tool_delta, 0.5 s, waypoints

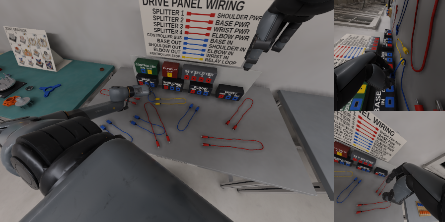R 202 139 257, 0 100 0, 58 0 82, 16, tips 17 24 124, 26 69 125, 6 44 75, -13 40 67. L -118 529 550, 24 65 72, -96 28 6, 2, tips 17 -34 123, 25 -59 124, 6 -45 64, -14 -43 56. Base. Head 35 54. Camera 583, 0 80 59, 100 0 0

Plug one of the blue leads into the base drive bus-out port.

R499500500500500500499t500500500i500500500m500500500r500500500 L485498522501501502498t506485495i499515494m500500501r500500500 B500500500
